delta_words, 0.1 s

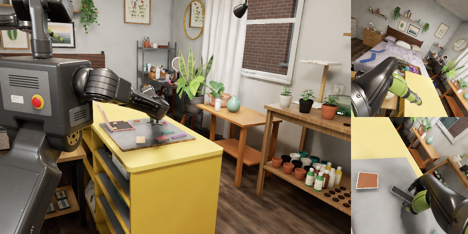R -101 477 1526, 0 100 0, 46 0 89, 22, tips 15 21 125, 15 73 125, 6 44 74, -10 40 66, -22 39 60. L -597 24 1421, 55 45 71, 74 12 -66, 96, tips 15 12 123, 21 -106 124, 4 -106 125, -13 -107 122, -28 -104 102. Base. Camera 511, 1 28 96, 100 -4 0

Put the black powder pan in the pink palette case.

R right 1 down 5 near 1 close 1t500500500i500500500m500500500r500500500l500500500 L tipaway 0 B500500500
